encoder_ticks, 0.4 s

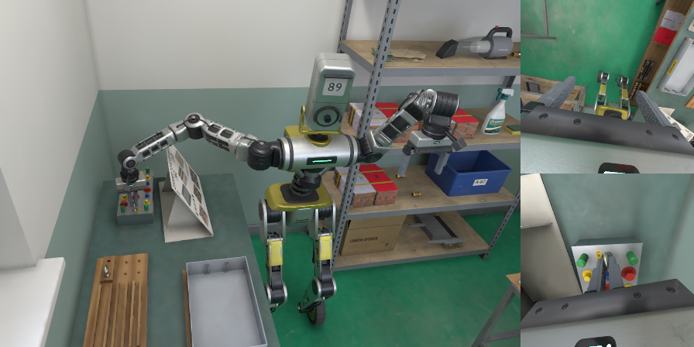R joints 80 136 -105 72 104 -72 -77, -57 -704 95, 0 0 -100, 17 -99 0, 8. L joints 152 13 -135 55 -30 110 -152, 437 160 517, 0 0 -100, 0 -100 0, 110. Torso joints 405. Base. Camera 1256 -537 1109, -80 21 -56, 21 97 7
2962,3595,858,2868,3231,1229,1173,8,3782,2197,516,2678,1706,3298,318,110,405,0,0,2048

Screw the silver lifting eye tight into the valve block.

2907,3585,839,2869,3291,1270,1718,0,3782,2197,516,2678,1706,3299,318,110,405,0,0,2048
